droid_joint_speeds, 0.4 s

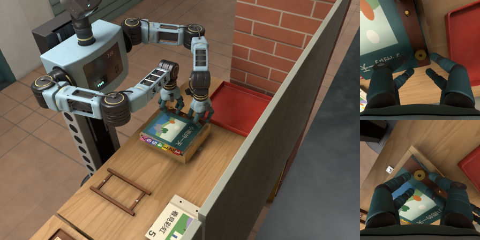R joints 90 -6 -96 90 -90 84 -128, 342 125 94, 0 0 -100, 73 69 0, 33, tips 19 -25 131, 19 25 131, -19 20 130, -19 -20 130. L joints 82 37 -85 96 -97 90 131, 487 131 94, 0 -1 -100, 31 95 -1, 36, tips 19 27 131, 19 -25 131, -19 -20 130, -19 20 130. Torso joints 681. Base. Camera 955 -671 1048, -41 57 -71, 84 54 -5

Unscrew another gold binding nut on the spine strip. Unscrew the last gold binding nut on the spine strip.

[0.01, 0.02, 0.00, 0.15, 0.00, -0.01, 2.34, 0.69, 0.000, 0.000, 0.000, 0.000, 0.000, 0.000, 0.000, 0.003, 0.000, 0.000, -0.003, 0.000, 0.02, -0.01, -0.04, 0.12, 0.01, -0.01, -2.05, 0.69, 0.000, 0.000, 0.000, 0.000, 0.000, 0.000, 0.000, -0.003, 0.000, 0.000, 0.002, 0.003, 0.000, 0.000, 0.000, 0.000]
